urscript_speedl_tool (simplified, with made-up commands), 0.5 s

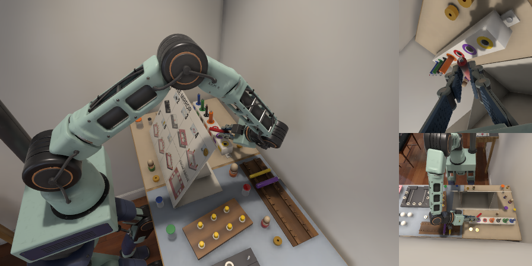R 104 611 631, -40 62 67, -29 61 -74, 14. Base. Camera 714, 0 70 71, 100 0 0

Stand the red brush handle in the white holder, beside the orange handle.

speedl(in_tool([-0.031, -0.058, 0.033, 0.00, 0.00, -1.49]), a=5)
rq_move(240)
set_base([0.000, 0.000, 0.000])
